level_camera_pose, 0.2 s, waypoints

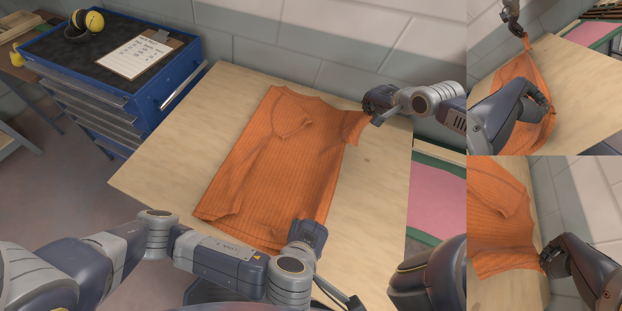R 452 517 498, 31 93 20, -36 -8 93, 0, tips 17 47 120, 20 62 126, 3 58 125, -12 52 122, -28 54 110. L 189 569 96, 17 99 0, -52 9 -85, 0, tips 16 -46 121, 16 -60 126, 4 -57 125, -13 -52 122, -28 -53 109. Base. Head 0 57. Camera 775, 0 84 54, 100 0 0
R613629374531593520464492593000t500500500i500500500m500500500r500500500l500500500 L547642274517599500448509415000t500500500i500500500m500500500r500500500l500500500 B500500500 E500500

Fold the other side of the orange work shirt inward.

R607625378532592521461492592000t502522488i500478491m502490495 L544640275519598497448507415000t504476487i504523490m501510495r500499500l500499500 E500499
